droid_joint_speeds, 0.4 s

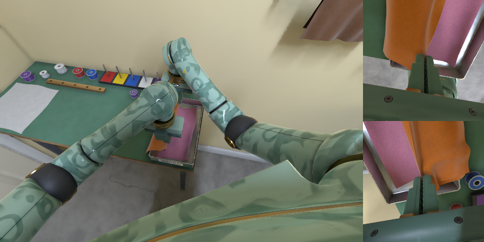R joints 41 3 -19 81 133 150 -8, 518 -160 94, 0 0 -100, 55 84 0, 2. L joints 50 -2 -68 91 94 -137 95, 368 -63 95, -1 -1 -100, -54 -84 1, 2. Torso joints 372. Base. Head -20 57. Camera 120 -24 595, 51 -19 -84, -35 -94 0

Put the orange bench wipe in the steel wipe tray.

[-0.12, 0.01, 0.08, 0.05, 0.02, -0.11, 0.00, 0.95, -0.09, -0.08, -0.02, -0.09, -0.19, 0.10, -0.09, 0.95, 0.000, 0.000, 0.000, 0.000, 0.00, 0.00]
